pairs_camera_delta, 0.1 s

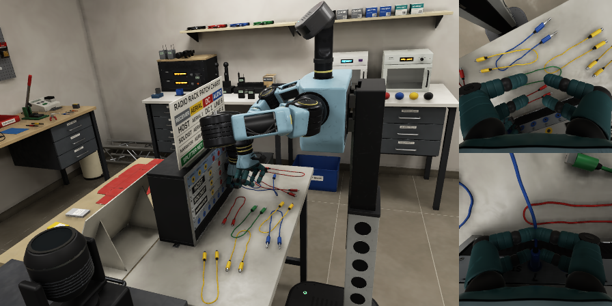R 31 162 1562, 4 92 40, -31 39 -87, 0, tips 19 -5 107, 19 5 107, -19 12 108, -19 -12 107. L 88 125 1294, 22 94 24, -71 33 -63, 20, tips 19 18 109, 19 -18 109, -19 -18 109, -19 18 109. Base. Camera 1607, -8 -92 -38

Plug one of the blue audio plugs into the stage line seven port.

R: position x=+1 y=+0 z=-1 rotation rx=+0.0 ry=-0.1 rz=+0.0 grip=+17 thumb thumb_x=+0 thumb_y=-13 thumb_z=+2 index index_x=+0 index_y=+13 index_z=+2 middle middle_x=+0 middle_y=+7 middle_z=+2 ring ring_x=+0 ring_y=-6 ring_z=+2 | L: position x=+0 y=+0 z=+0 grip=+1 thumb thumb_x=+0 thumb_y=+1 thumb_z=+0 index index_x=+0 index_y=-1 index_z=+0 middle middle_x=+0 middle_y=-1 middle_z=+0 ring ring_x=+0 ring_y=+1 ring_z=+0 | base forward=+0 left=+0 turn_left=+0.0
